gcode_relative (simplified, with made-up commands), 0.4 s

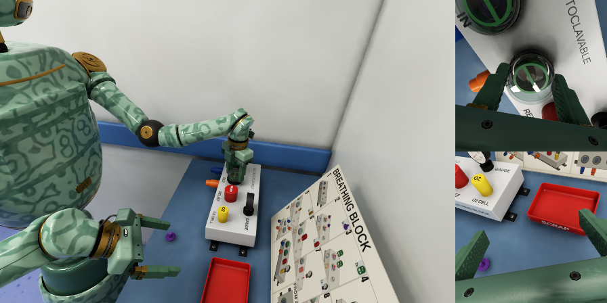R 497 -157 1015, 70 45 -56, 54 -84 -1, 110. L 590 210 960, 0 -1 -100, 80 -60 0, 53. Camera 665 -446 1474, -14 83 -53, 98 19 5

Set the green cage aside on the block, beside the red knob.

T1 G91 G1 X0.0 Y0.1 Z0.0
T2 G91 G1 X-0.2 Y0.8 Z3.0 A-0.1 B-0.4 C2.3 S42.9
